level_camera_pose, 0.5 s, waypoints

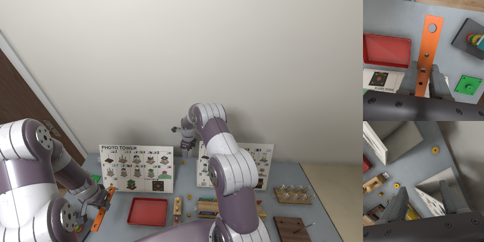R 34 732 523, 0 100 -1, 39 1 92, 61. L -338 730 236, 2 100 -1, -99 2 11, 26. Base. Head -17 43. Camera 1742, 0 69 73, 100 0 0
R509683381500600499539501592061 L415682309502600499401502511026 B500500500 E500500

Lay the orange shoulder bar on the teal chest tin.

R508683381 L386682301501600499414501450018
